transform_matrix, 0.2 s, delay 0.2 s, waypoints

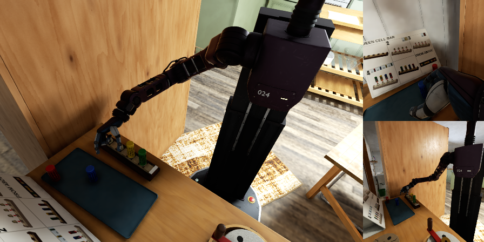R 361 -473 119, 66 44 -61, 55 -84 0, 38, tips 12 4 105, 12 74 106, 6 37 62, -8 33 54, -18 32 50. Base. Camera 742 -116 739, -70 -19 -69, -34 94 8
matrix: 0.510 0.548 0.663 0.361 0.331 -0.836 0.438 -0.473 0.794 -0.004 -0.608 0.119; gripper: 0.038; thumb: 0.012 0.004 0.105; index: 0.012 0.074 0.106; middle: 0.006 0.037 0.062; ring: -0.008 0.033 0.054; little: -0.018 0.032 0.050
base: 0.000 0.000 0.000

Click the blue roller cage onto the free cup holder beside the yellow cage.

matrix: 0.536 0.493 0.685 0.396 0.304 -0.870 0.388 -0.499 0.787 0.000 -0.616 0.105; thumb: 0.012 0.005 0.105; ring: -0.009 0.033 0.054; little: -0.017 0.032 0.050
base: 0.000 0.000 0.001
